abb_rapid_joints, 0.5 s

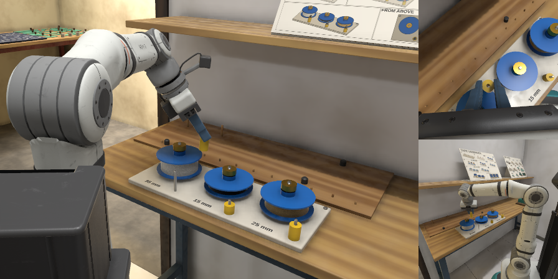R joints 12 -8 104 -31 74 75, 425 -192 112, 8 -52 -85, -99 -15 0, 20. Torso joints 121. Base. Camera -397 -123 438, 92 -9 -38, -9 -100 3
MoveAbsJ [12.4,-7.7,103.8,-30.7,74.0,75.0], vmax, fine, tool0;
g_MoveTo 19.7;
Set_torso [120.8];
Set_base [0.0,0.0,0.0];

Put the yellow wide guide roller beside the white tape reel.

MoveAbsJ [0.9,-13.3,110.7,-34.8,87.9,99.5], vmax, fine, tool0;
g_MoveTo 10.5;
Set_base [0.3,0.0,0.0];
